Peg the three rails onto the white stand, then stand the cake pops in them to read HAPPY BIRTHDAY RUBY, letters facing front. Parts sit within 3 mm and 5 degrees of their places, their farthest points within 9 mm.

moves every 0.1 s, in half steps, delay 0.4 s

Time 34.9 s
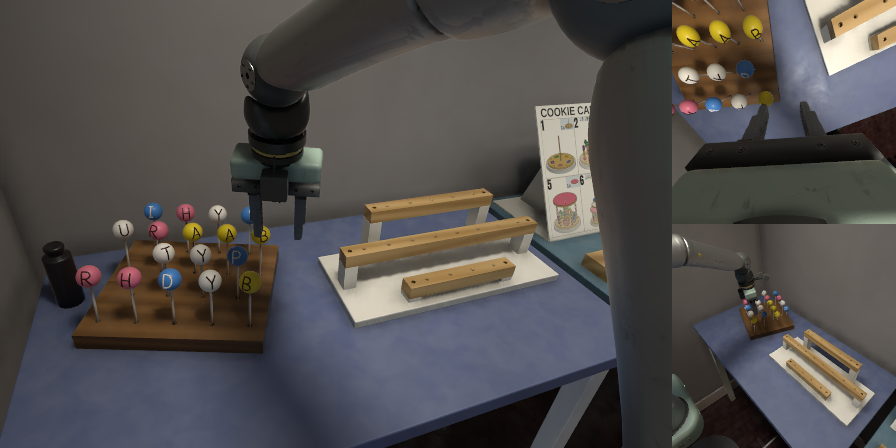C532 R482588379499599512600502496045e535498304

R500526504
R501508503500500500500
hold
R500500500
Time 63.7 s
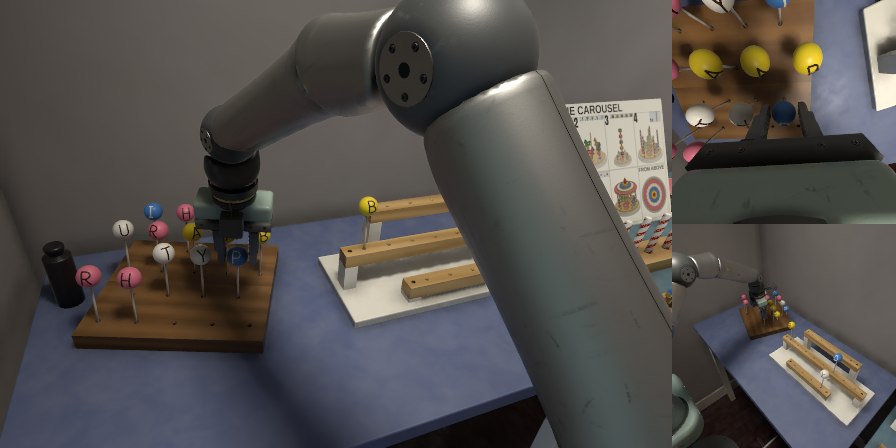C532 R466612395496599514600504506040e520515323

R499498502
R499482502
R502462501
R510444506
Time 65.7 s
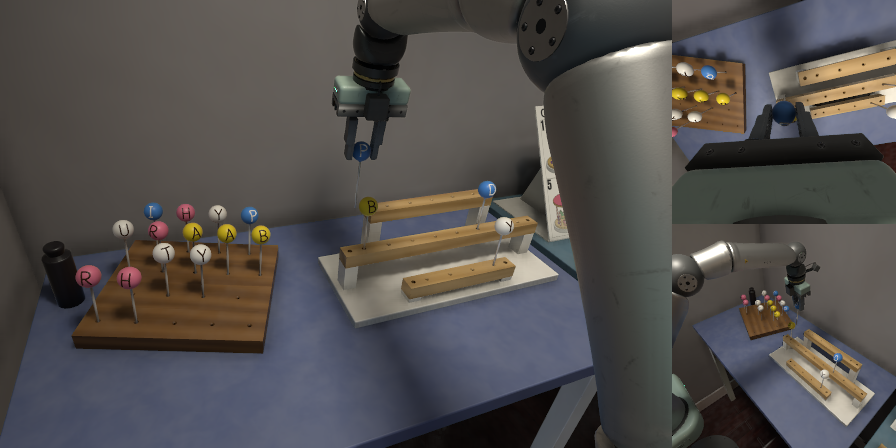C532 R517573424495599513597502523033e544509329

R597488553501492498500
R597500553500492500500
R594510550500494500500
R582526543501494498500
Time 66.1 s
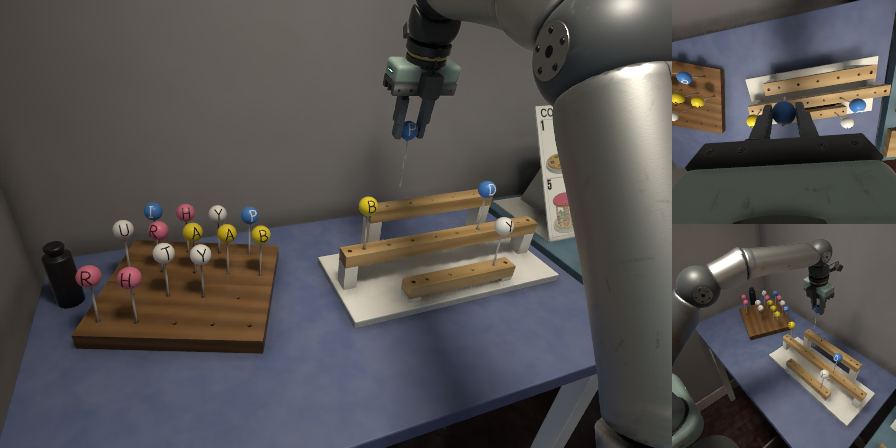C532 R538567435495599513596501529033e552514337

R562542533
R536548518
R515544506500498500500
R503526499
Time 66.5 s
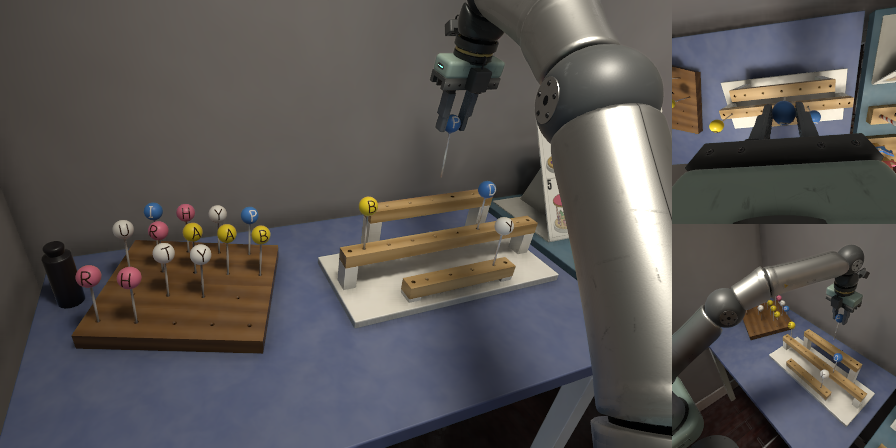C532 R559568446495599512594501534033e561527349

R500510500
hold
hold
R500506500503502499500
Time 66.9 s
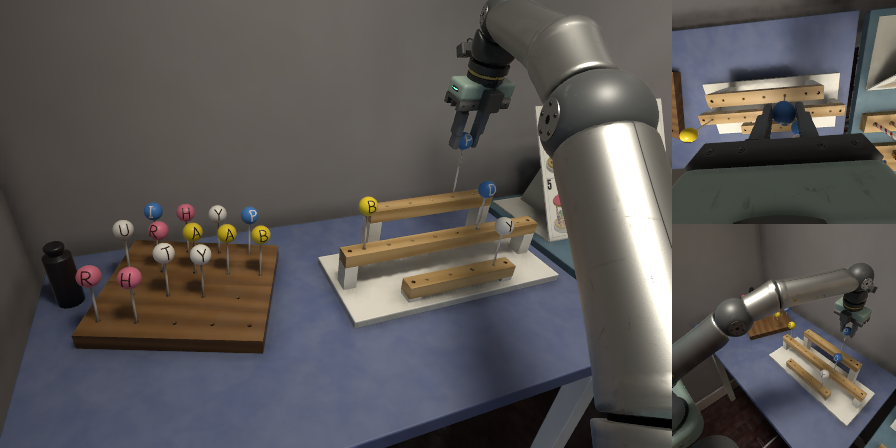C532 R566578450495599512593501536033e565533353

R500514500
R499518497503500499500
R500520500
R501522498
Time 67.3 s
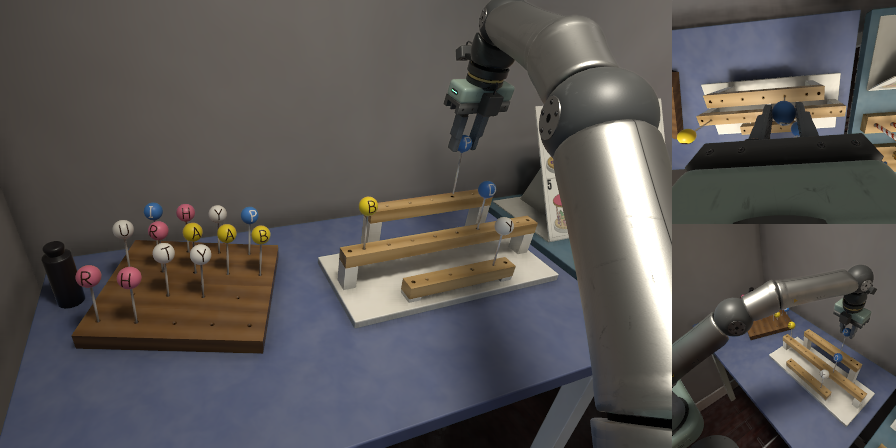C532 R566578450495599513593500536033e565532353

R500526500
R500516500
hold
hold
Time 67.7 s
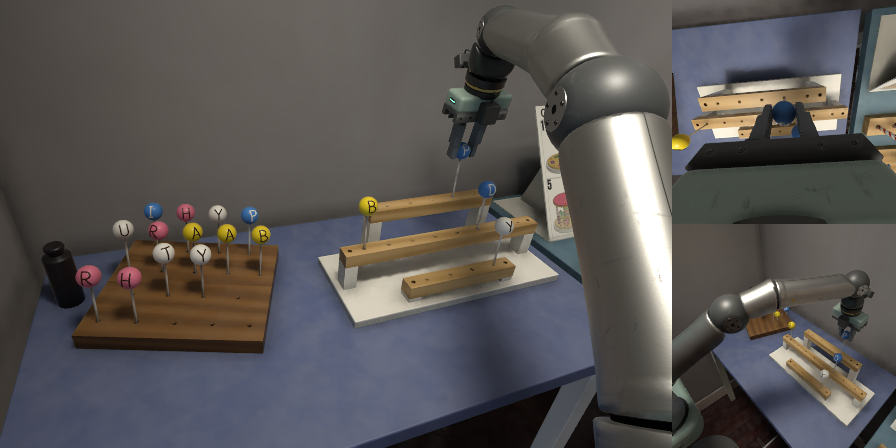C532 R566582450496599514593499536033e565529351

R500502500500500500506
hold
hold
hold
R501486498
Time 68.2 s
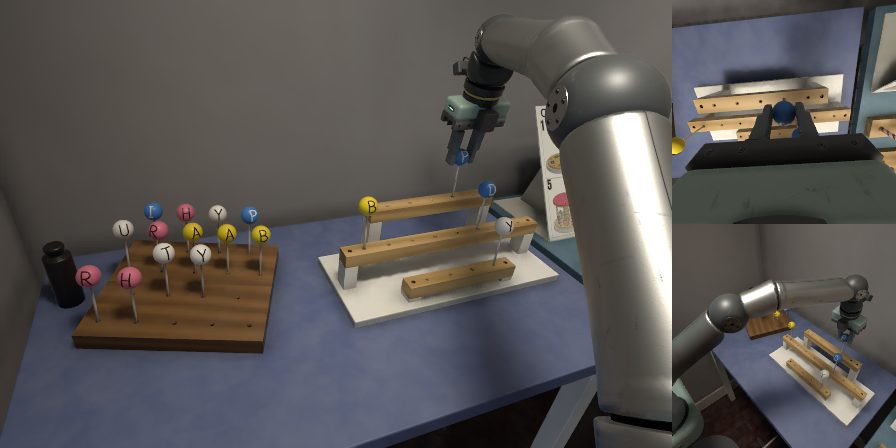C532 R566585450496599514593499536033e565529351

R501464496
R498446495
R493438491
R473442481500502500500
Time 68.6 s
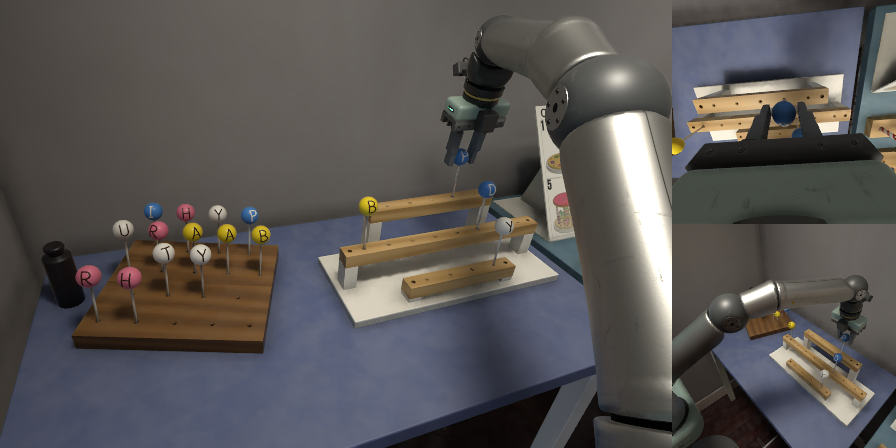C532 R566585450496599514593499536039e565529351

R448454467
R426466458497504501500
R416480452497504501500
R410490450500504500500
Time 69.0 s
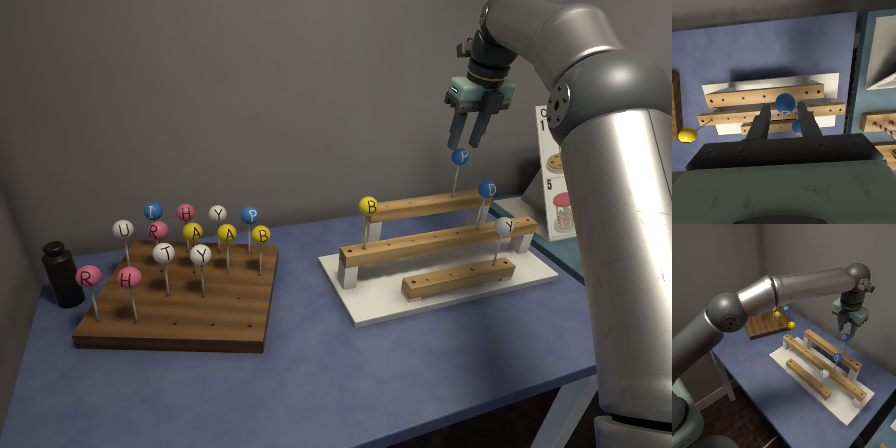C532 R566575448496599514593499536039e565528350

R406494449500506500500
R408500449499506502500
R407504451499504502500
R408504449499506502500
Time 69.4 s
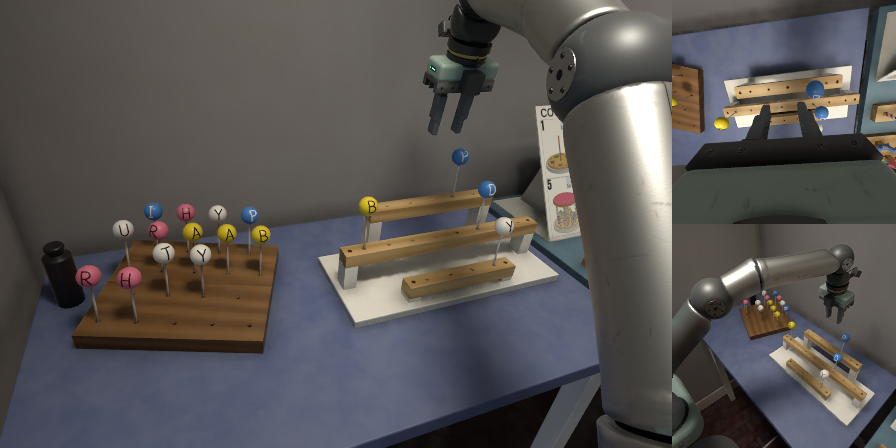C532 R551567440495599514594500533039e558518342

R407508451499506502500
R407510451499506502500
R407510451500506500500
R408514449498506499507
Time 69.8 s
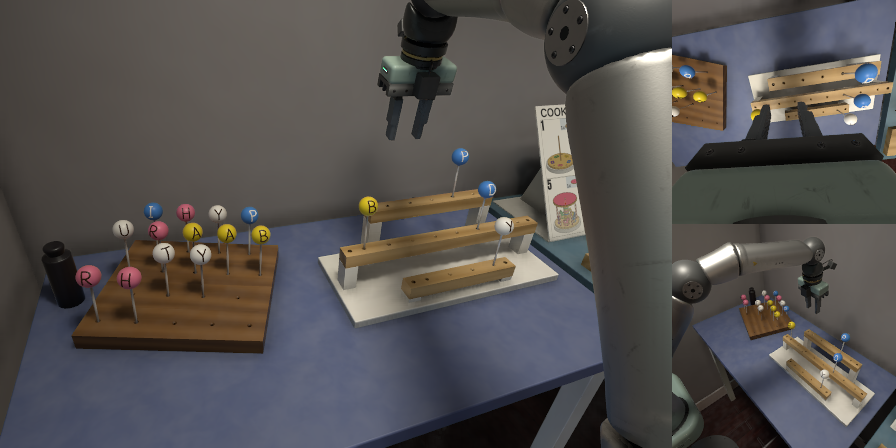C532 R530567428495599514596500529039e550510331

R407516451499506502500
R409516452499506502500
R409518452499506502500
R407520451499508502500
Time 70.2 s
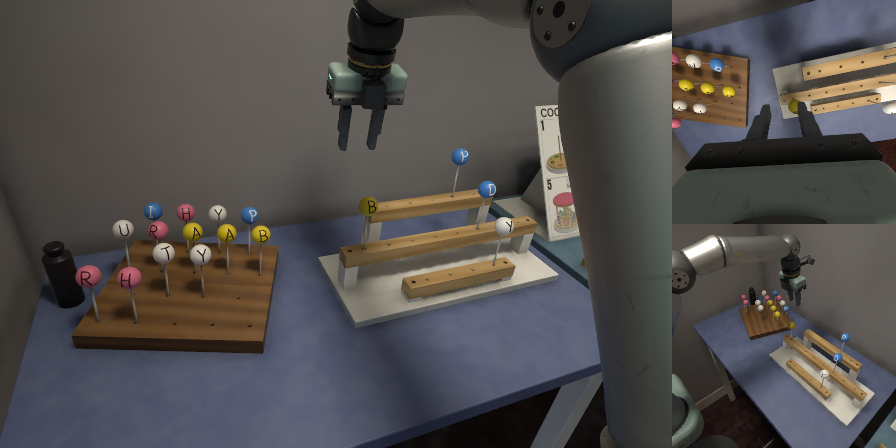C532 R510569417496599514597501524039e543506324

R409520452499508502500
R409520452499506502500
R409520452499506502500
R409522452500506500500
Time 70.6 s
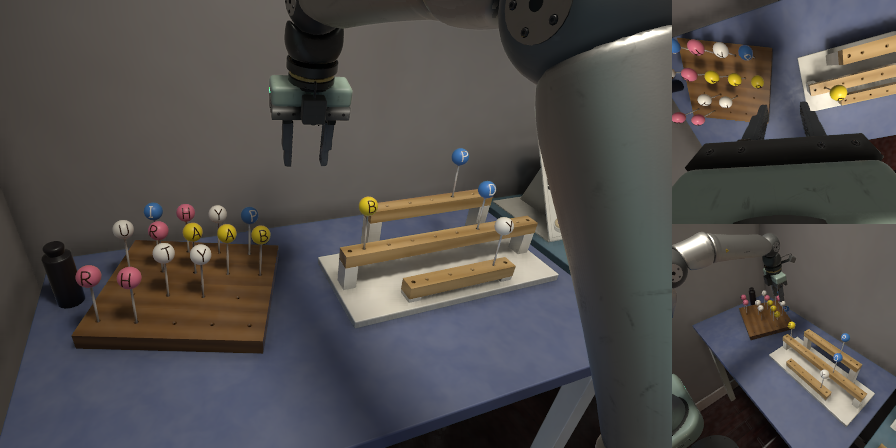C532 R489572407495599514598502520046e536505320

R409524452500504500500
R409524452499504502500
R409526452499506502500
R411530453
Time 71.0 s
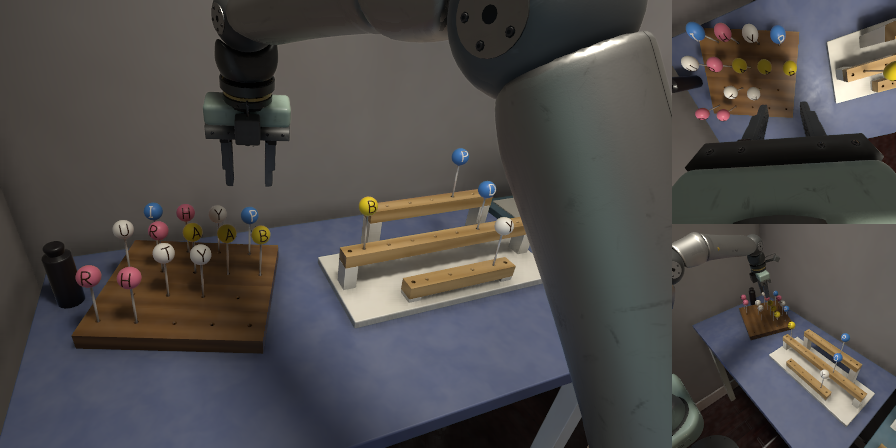C532 R469577396495599514599503514046e528507317

R412538455499504502500
R422546463499504502500
R435554473
R457556483500502500500
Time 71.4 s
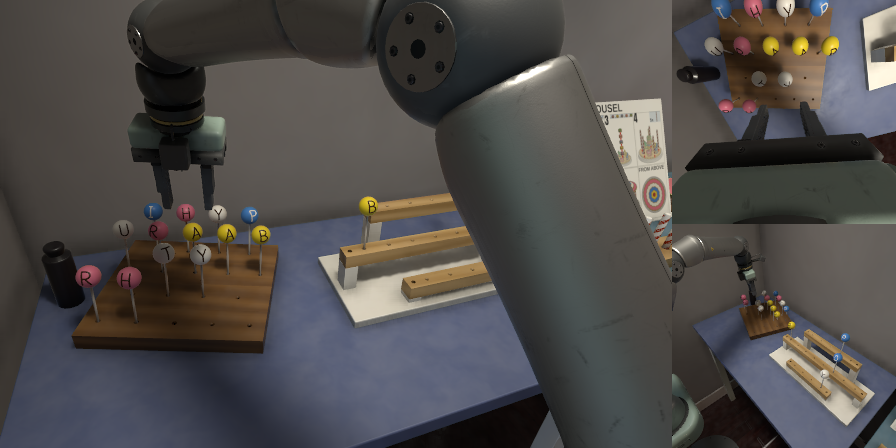C532 R449582385495599514599503510046e517512316

R480552496
R494538504
hold
R500502500
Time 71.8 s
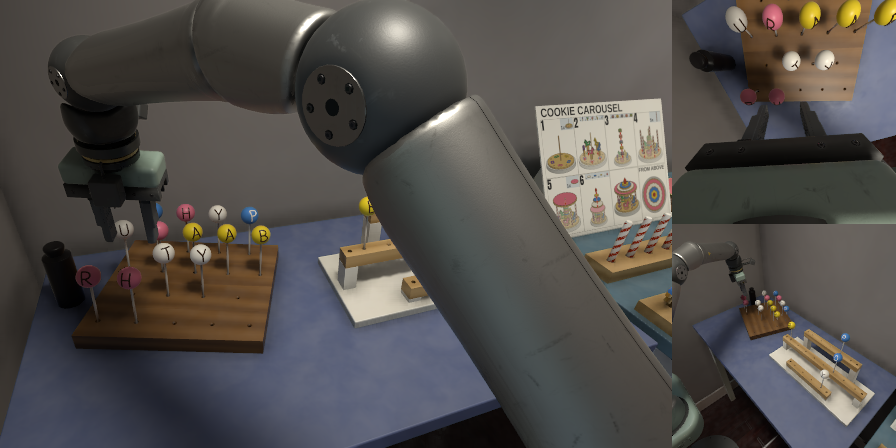C532 R432592377495599513600504508046e506520315

hold
hold
R499516502
R499534504
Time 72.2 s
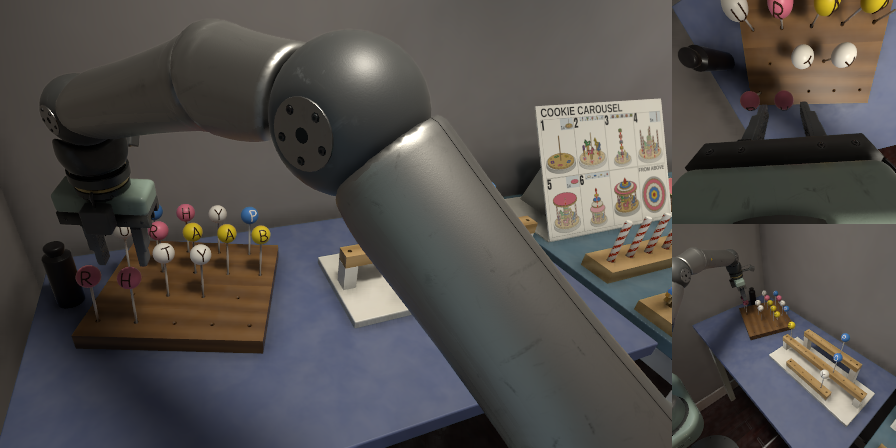C532 R429600377496599513600504507046e503523316

R500542506
R500538506500500500497
R499532504500500500496
R499526504
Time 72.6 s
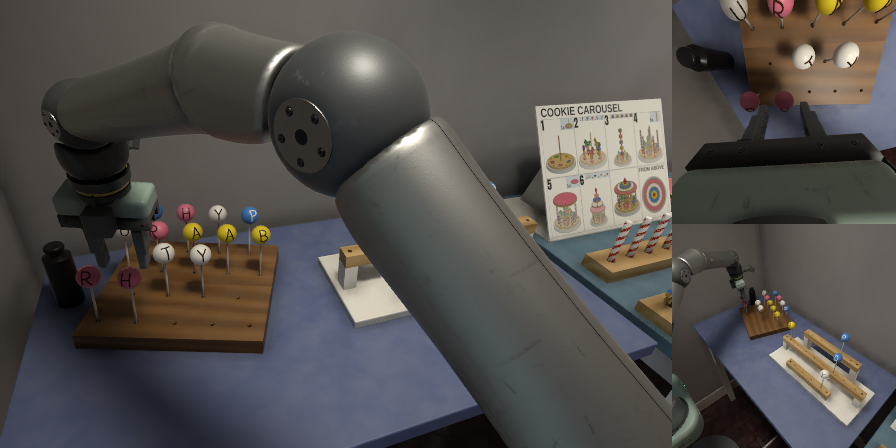C532 R429603377495599513600504507046e503523317

R499512502500500500497
hold
R500500500501500503497
hold
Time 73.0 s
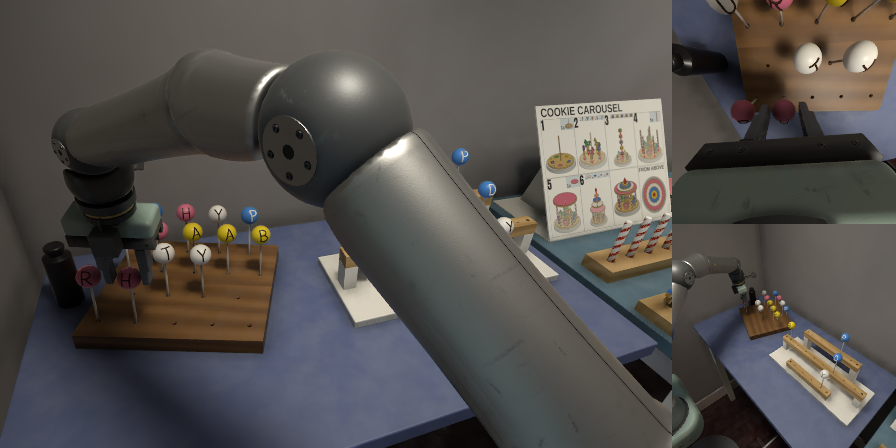C532 R429611378495599513600504507042e501526318

R500500500500500500497
hold
R500500500
R500498500500500500497
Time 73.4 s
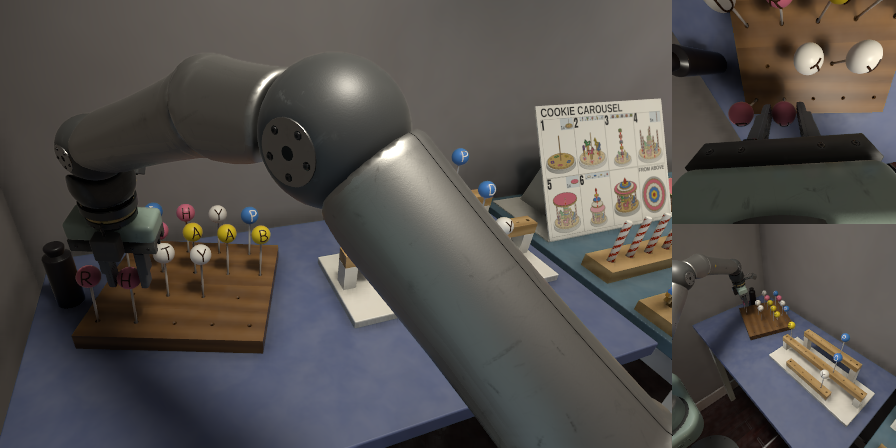C532 R429612378494599514600505507036e501527319

R500482500
R502462501500500500496
R509448504500500500509
R521442508500498500500
R544436515
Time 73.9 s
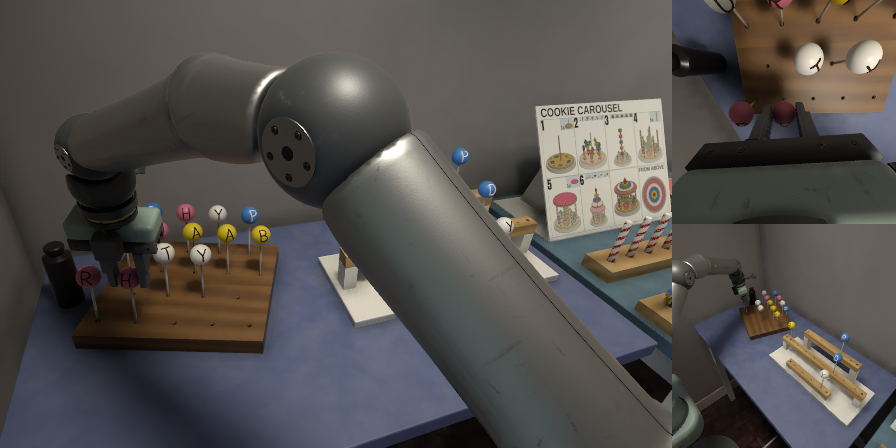C532 R429612378495599514600504507032e501527319

R566434524500496500500
R579436529499494497500
R585444531499494497500
R586450533501494498500
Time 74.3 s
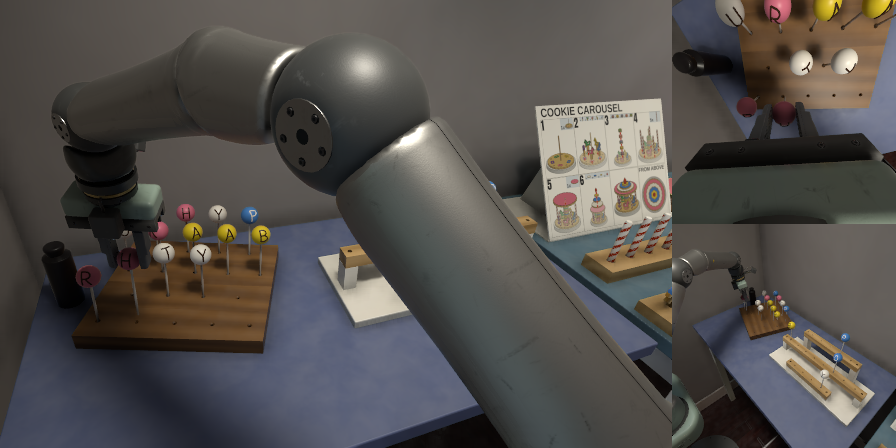C532 R431601379495599514600504508033e504523317

R586452538501492498500
R585456542499492497500
R585460546498492499500
R584462550500492500500
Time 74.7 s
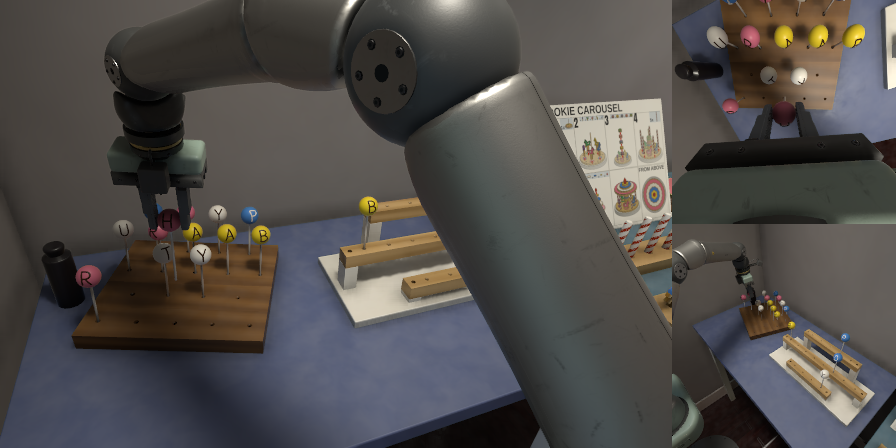C532 R447588385495599513599504511033e516513317

R584464554501492498500
R583468556501492498500
R583470558501492498500
R582472560501492498500
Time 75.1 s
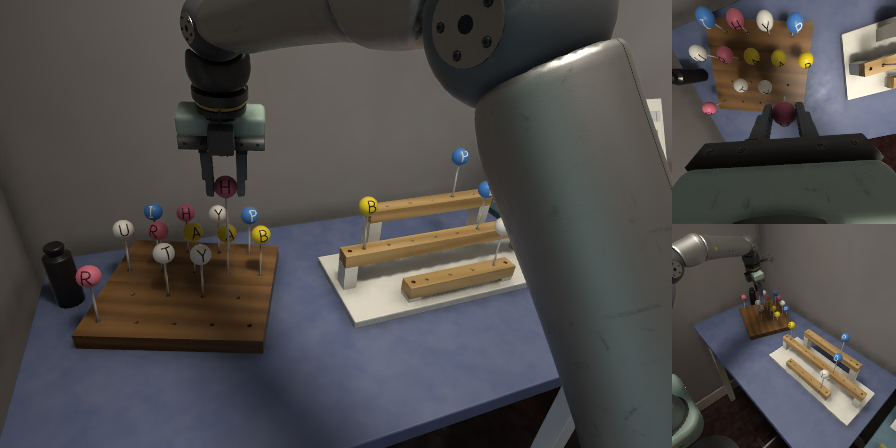C532 R466578394495599513598503517033e527508317

R582476560501492498500
R585480559500492500500
R587484557500494500500
R588492560501494498500
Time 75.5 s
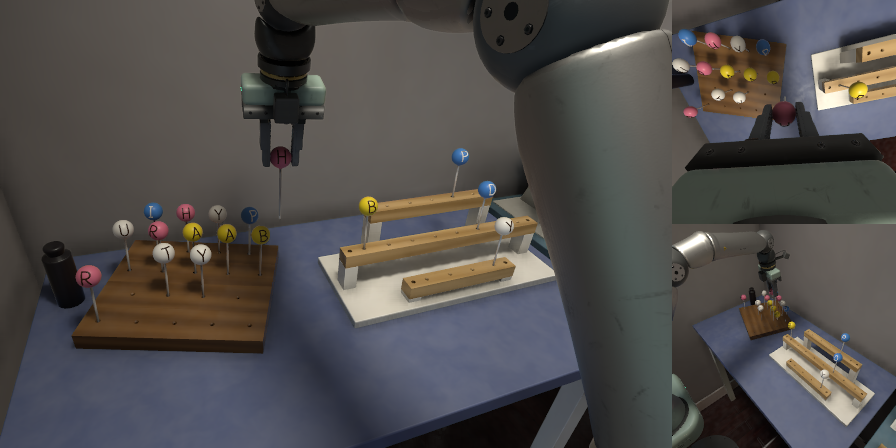C532 R485570406495599513597502524033e534507321

R586500559501494498500
R587508557500494500500
R587516553500494500500
R572532545501496498500
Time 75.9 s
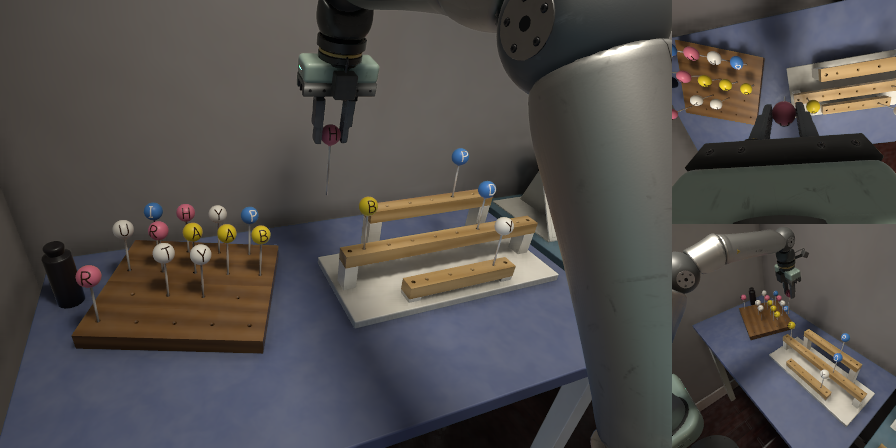C532 R504565419494599513596502529033e541509328

R554544532501496498500
R530548518
R511544504
R502526501
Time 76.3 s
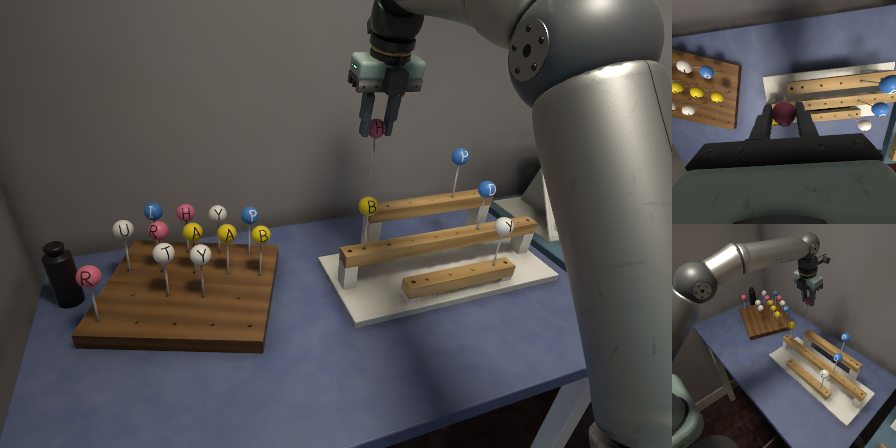C532 R523567432494599512594501534033e547515337

R500508500
hold
hold
hold
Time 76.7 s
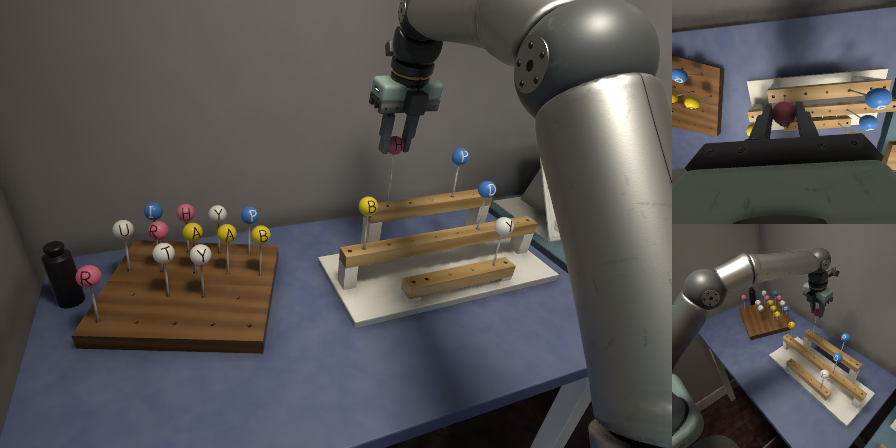C532 R531577436495599512593501536033e550518340

hold
R501508498
R499514497502500501500
R498518499
R500520500
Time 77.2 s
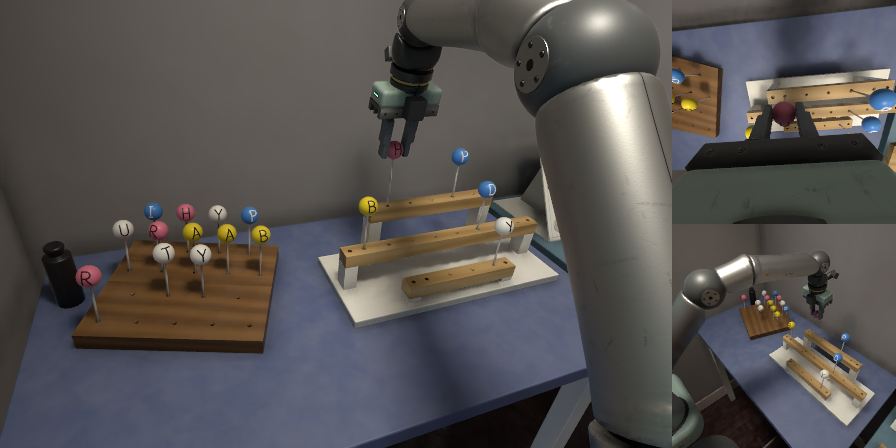C532 R531578436495599512593500536033e550518340

R500524500
R501526498
R501516498
hold
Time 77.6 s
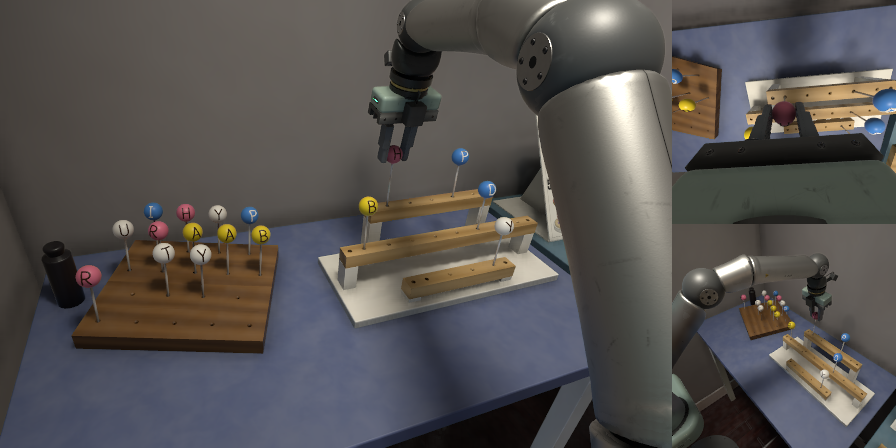C532 R531581436495599513593500536033e550517339

hold
R500504500498500499510
R500504500498500499506
R500502500
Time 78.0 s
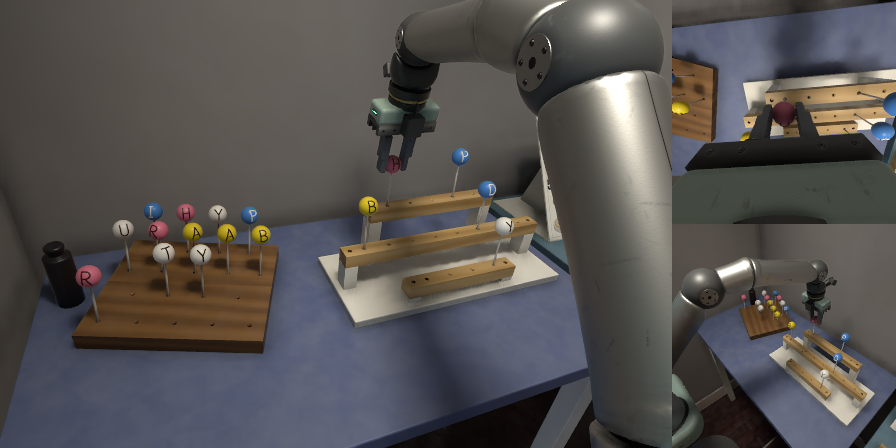C532 R531585436494599513593500536033e550517340

hold
R500484500
R501462498
R498442493
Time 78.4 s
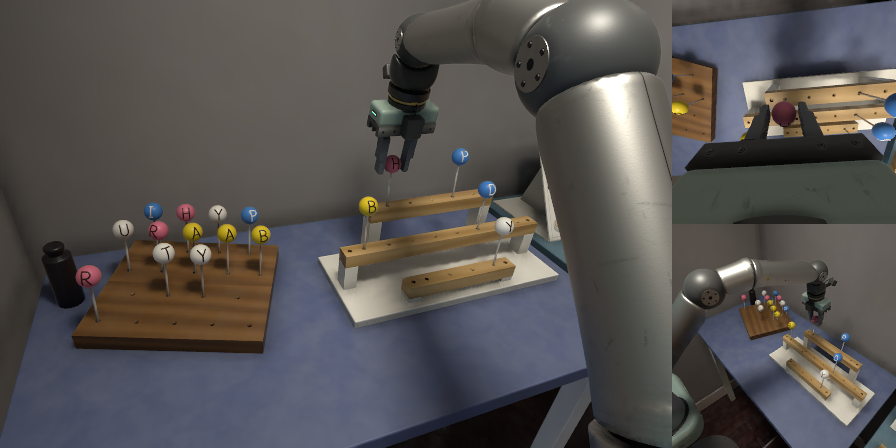C532 R531586436495599513593500536039e550517340

R490436487500498500500
R470442478
R444452463500498500500
R423468451500496500500
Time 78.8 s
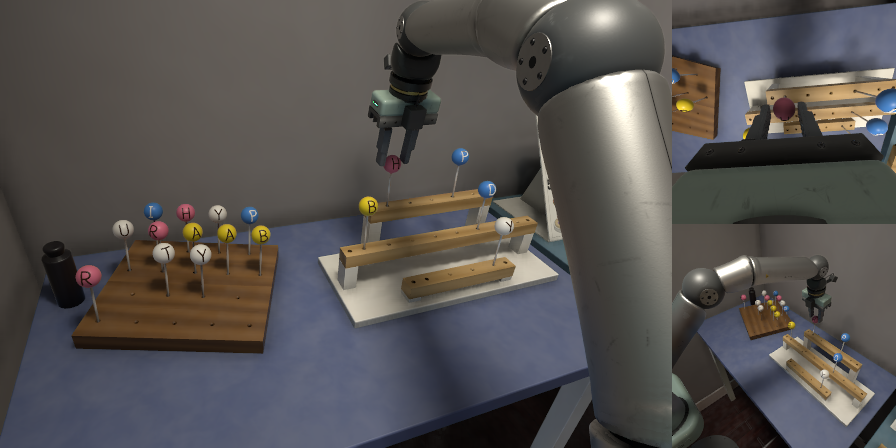C532 R531580435495599513593500536039e550517339

R411486446501496503500
R408504445499496502500
R407514447499496502500
R406522450499496502507
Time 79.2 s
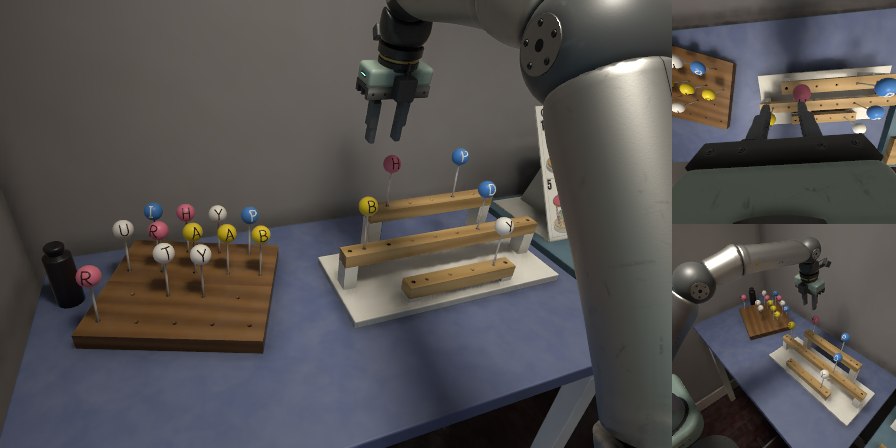C532 R522568429494599513593500537039e548513335

R406526449499496502500
R406530449499494502500
R407532451501494503500
R409536452501496503500
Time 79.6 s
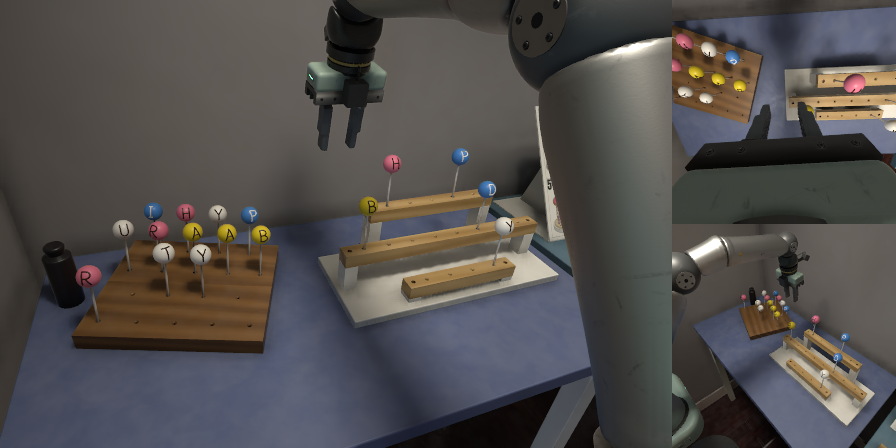C532 R501569417493599513592502540039e542508327

R409538452499496502500
R410542454499494502500
R412548457
R420556463499496502500
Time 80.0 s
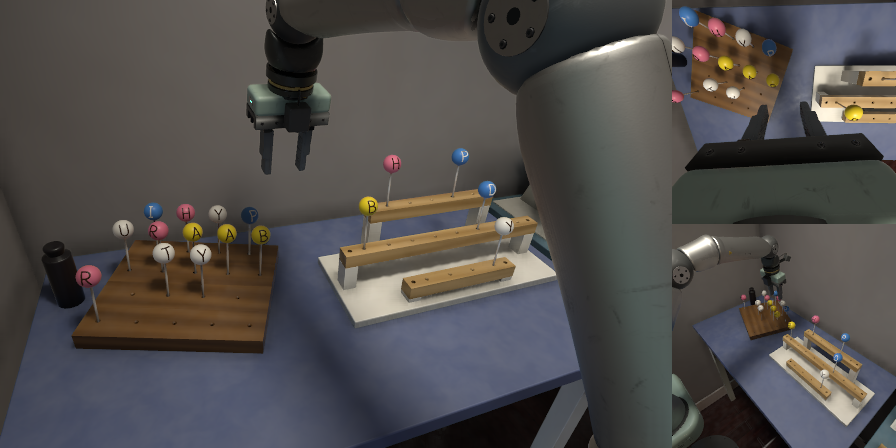C532 R481576406491599513590503544046e535508323

R430566471
R451566483499498502500
R472558494
R491538501
